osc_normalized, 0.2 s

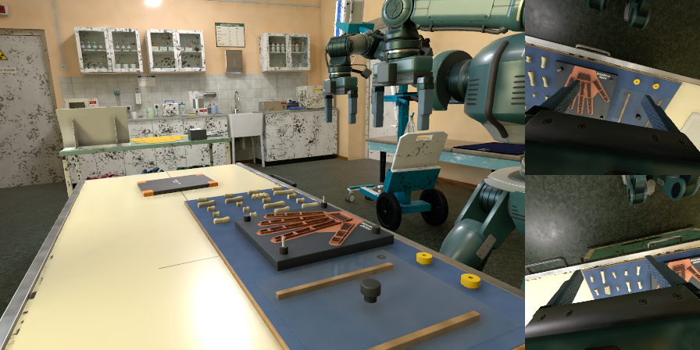R 343 -335 972, 0 0 -100, 0 100 0, 110. L 452 21 981, 0 0 -100, 0 100 0, 110. Base. Camera 972 563 1034, -37 -91 -21, -92 38 -4

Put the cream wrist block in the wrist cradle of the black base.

[0.000, 0.000, 0.000, 0.000, 0.000, 0.000, -1.00, 0.000, 0.000, 0.000, 0.000, 0.000, 0.000, -1.00, 0.316, -0.139, -0.007]
